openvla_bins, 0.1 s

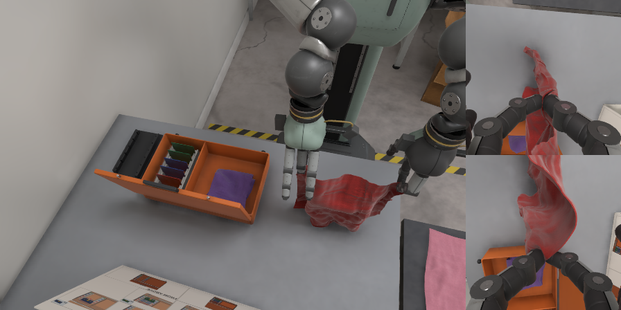R 152 18 692, 12 65 75, -26 75 -61, 0, tips 0 -7 146, 23 77 145, 0 8 148, -23 89 140. L 347 57 647, 0 59 81, -29 77 -56, 0, tips 0 8 145, 23 -78 145, 0 -7 147, -23 -78 145. Base. Camera 896, -9 -55 -83

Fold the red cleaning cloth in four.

127 128 128 128 128 128 0 128 128 128 128 128 128 128 128 128 128 128 128 130 128 128 128 128 128 0 128 128 128 128 128 128 128 128 128 128 128 128 128 128 128
